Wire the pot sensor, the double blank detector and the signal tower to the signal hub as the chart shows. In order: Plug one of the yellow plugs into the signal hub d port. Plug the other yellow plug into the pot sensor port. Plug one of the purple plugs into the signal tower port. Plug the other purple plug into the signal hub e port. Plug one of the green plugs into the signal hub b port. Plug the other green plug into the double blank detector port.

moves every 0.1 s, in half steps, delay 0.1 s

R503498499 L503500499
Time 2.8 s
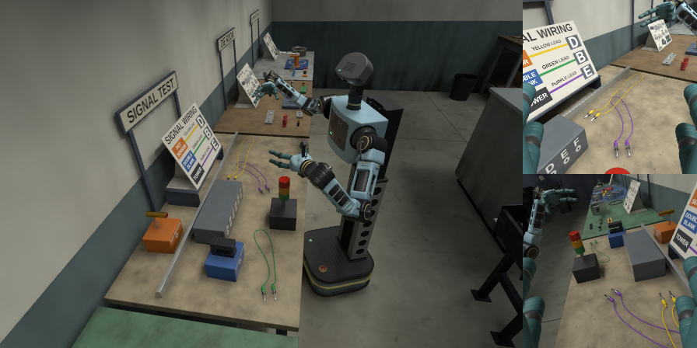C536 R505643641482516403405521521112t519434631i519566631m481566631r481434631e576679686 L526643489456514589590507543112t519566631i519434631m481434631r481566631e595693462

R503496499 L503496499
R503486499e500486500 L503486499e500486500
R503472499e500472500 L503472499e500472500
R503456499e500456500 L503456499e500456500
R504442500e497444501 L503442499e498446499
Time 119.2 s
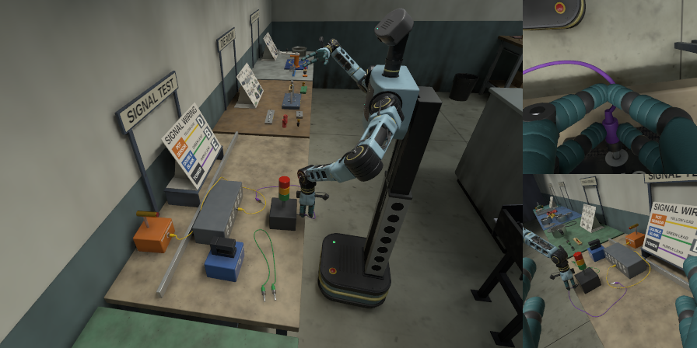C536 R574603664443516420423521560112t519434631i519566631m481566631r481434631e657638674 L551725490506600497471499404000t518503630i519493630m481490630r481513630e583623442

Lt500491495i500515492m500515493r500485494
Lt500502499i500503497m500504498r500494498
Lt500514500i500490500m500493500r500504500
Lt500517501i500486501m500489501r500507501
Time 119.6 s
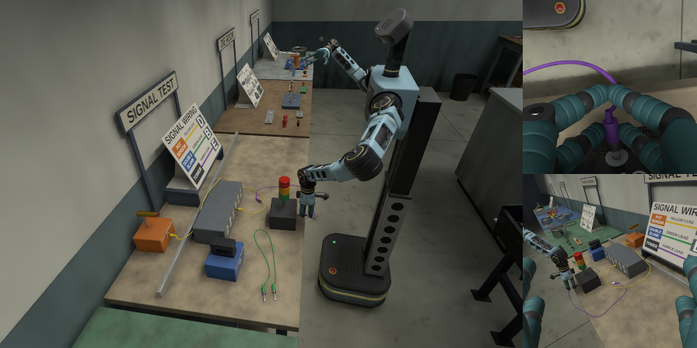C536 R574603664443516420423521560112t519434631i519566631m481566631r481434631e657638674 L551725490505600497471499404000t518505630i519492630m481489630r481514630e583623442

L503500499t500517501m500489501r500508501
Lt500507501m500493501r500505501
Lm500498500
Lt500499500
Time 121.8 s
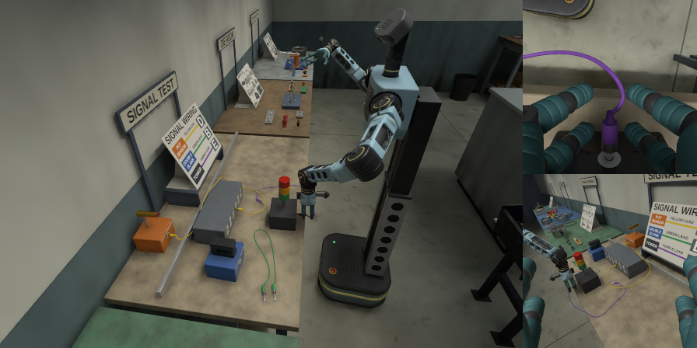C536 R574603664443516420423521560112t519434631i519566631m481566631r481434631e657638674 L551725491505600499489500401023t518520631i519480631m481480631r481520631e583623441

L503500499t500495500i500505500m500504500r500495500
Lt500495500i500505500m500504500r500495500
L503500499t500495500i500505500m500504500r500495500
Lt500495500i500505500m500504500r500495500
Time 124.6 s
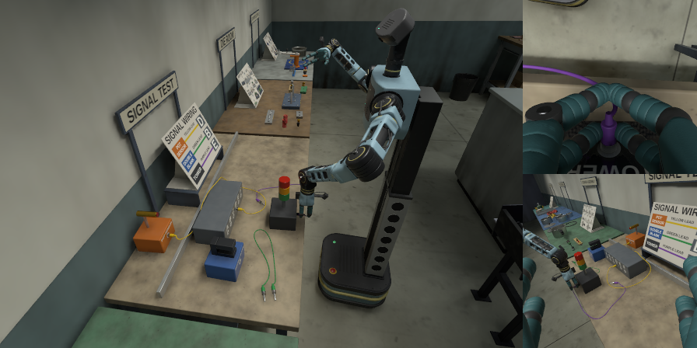C536 R575602664443516420423521560112t519434631i519566631m481566631r481434631e657638674 L548726491499600500489500401000t519504631i519495632m481487631r481511631e583624442

L504500500
L507500499
L509500500
L507500499
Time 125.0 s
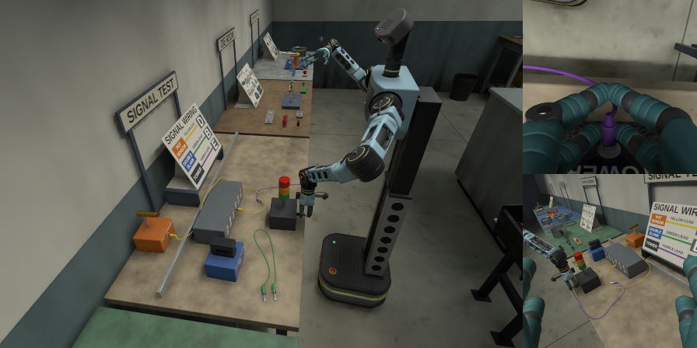C536 R574603664443516420423521560112t519434631i519566631m481566631r481434631e657638674 L549726491499600500489500401000t519504631i519495632m481488631r481511631e584623441

hold
hold
hold
hold
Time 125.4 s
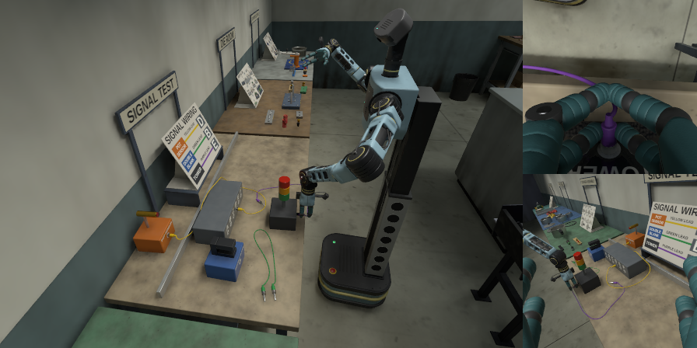C536 R573603664443516420423521560112t519434631i519566631m481566631r481434631e657638674 L549726491498600500489500401000t519504631i519495632m481488631r481511631e584623441

hold
hold
hold
hold
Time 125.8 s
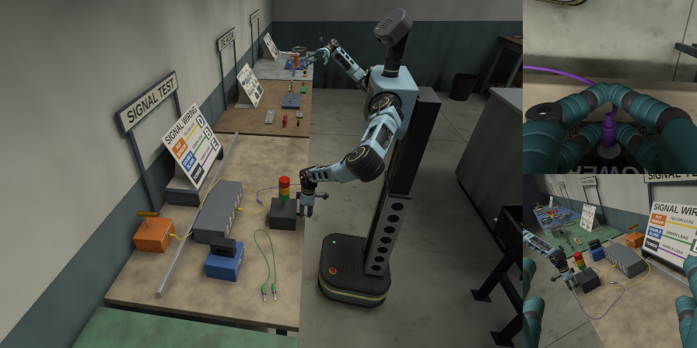C536 R573603664443516420423521560112t519434631i519566631m481566631r481434631e657638674 L549726491498600500489500401000t519504631i519495632m481488631r481511631e584623441

hold
hold
hold
hold
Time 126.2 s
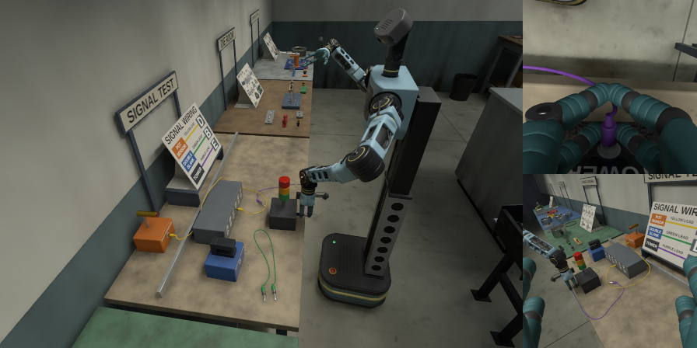C536 R573603664443516420423521560112t519434631i519566631m481566631r481434631e657638674 L549726491498600500489500401000t519504631i519495632m481488631r481511631e584623441

hold
hold
hold
hold
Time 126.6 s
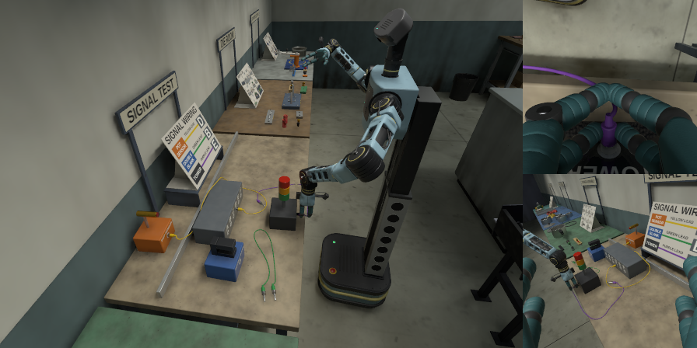C536 R574603664443516420423521560112t519434631i519566631m481566631r481434631e657638674 L549726491498600500489500401000t519504631i519495632m481488631r481511631e584623441

hold
hold
hold
hold
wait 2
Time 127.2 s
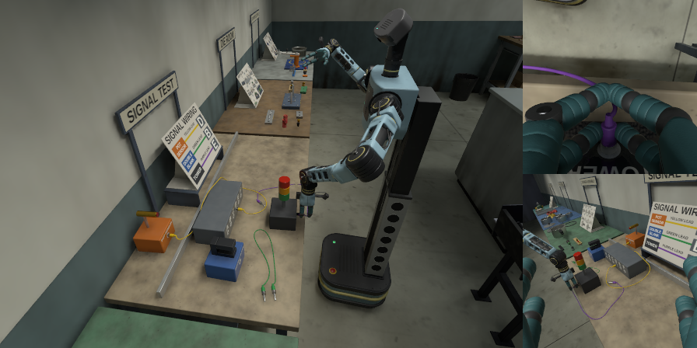C536 R573603664443516420423521560112t519434631i519566631m481566631r481434631e657638674 L549726491498600500489500401000t519504631i519495632m481488631r481511631e584623441

hold
hold
hold
hold
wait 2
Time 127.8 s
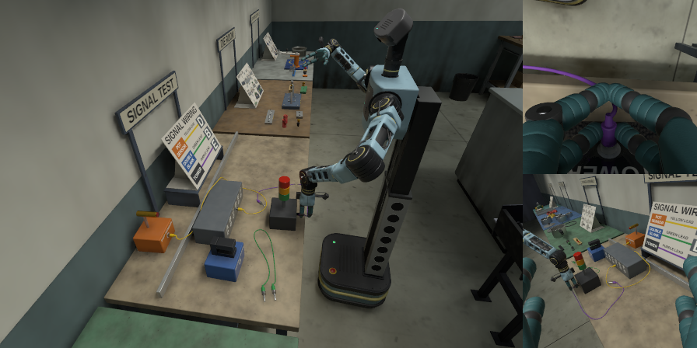C536 R573603664443516420423521560112t519434631i519566631m481566631r481434631e657638674 L549726491498600500489500401000t519504631i519495632m481488631r481511631e584623441

hold
L503498499
hold
hold
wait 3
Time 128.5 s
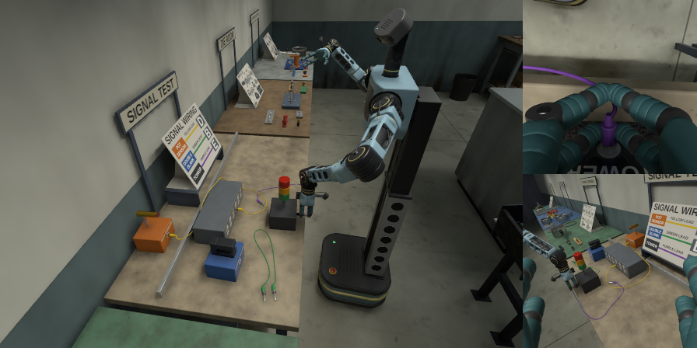C536 R574603664443516420423521560112t519434631i519566631m481566631r481434631e657638674 L549726491498600500489500401000t519504631i519495632m481487631r481511631e584623441

hold
hold
hold
Lt500482490i500527482m500525486r500475486
Lt500495495i500513491m500514493r500487493
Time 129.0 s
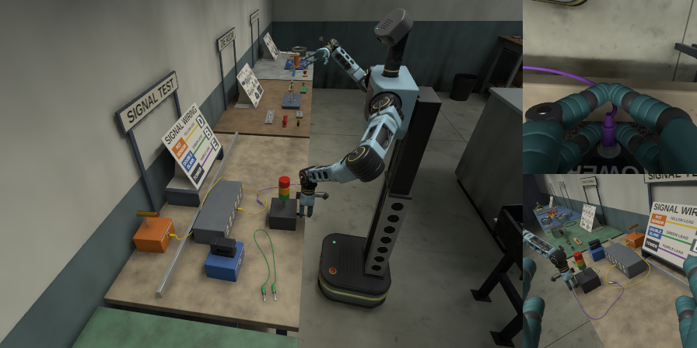C536 R574603664443516420423521560112t519434631i519566631m481566631r481434631e657638674 L549726491498600500489500401000t519504631i519495632m481487631r481511631e584623441

Lt500510499i500493498m500498499r500503499
Lt500516500i500485499m500492500r500510500
Lt500516501i500485501m500491501r500510501
L501500498t500509501i500489501r500508501
